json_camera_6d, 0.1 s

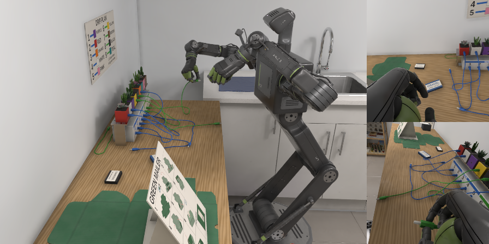R 71 -219 1938, 36 92 16, -55 35 -76, 2, tips 18 34 106, 19 58 108, 7 45 63, -10 42 56, -22 42 51. L 140 -157 1381, -17 66 73, 91 -17 37, 9, tips 17 -30 107, 18 -64 108, 6 -43 74, -10 -40 66, -21 -39 60. Base. Camera 764, -1 -91 -41
{"right": {"position": [0.071, -0.219, 1.938], "rotation": [0.751, -0.184, -0.634, -0.554, 0.346, -0.757], "gripper": 0.002, "thumb": [0.018, 0.034, 0.106], "index": [0.019, 0.058, 0.108], "middle": [0.007, 0.045, 0.063], "ring": [-0.010, 0.042, 0.056], "little": [-0.022, 0.042, 0.051]}, "left": {"position": [0.140, -0.157, 1.381], "rotation": [-0.373, -0.726, 0.578, 0.913, -0.174, 0.370], "gripper": 0.009, "thumb": [0.017, -0.030, 0.107], "index": [0.018, -0.064, 0.108], "middle": [0.006, -0.043, 0.074], "ring": [-0.010, -0.040, 0.066], "little": [-0.021, -0.039, 0.060]}, "base": [0.000, 0.000, 0.000]}

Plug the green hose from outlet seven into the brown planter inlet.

{"right": {"position": [0.059, -0.236, 1.941], "rotation": [0.619, -0.120, -0.777, -0.727, 0.288, -0.623], "gripper": 0.000, "thumb": [0.018, 0.038, 0.104], "index": [0.020, 0.053, 0.105], "middle": [0.007, 0.045, 0.062], "ring": [-0.010, 0.043, 0.056], "little": [-0.022, 0.042, 0.050]}, "left": {"position": [0.140, -0.157, 1.382], "rotation": [-0.372, -0.726, 0.578, 0.913, -0.173, 0.370], "gripper": 0.009, "thumb": [0.017, -0.030, 0.107], "index": [0.018, -0.064, 0.108], "middle": [0.006, -0.043, 0.074], "ring": [-0.010, -0.040, 0.066], "little": [-0.021, -0.039, 0.060]}, "base": [0.000, 0.000, 0.001]}
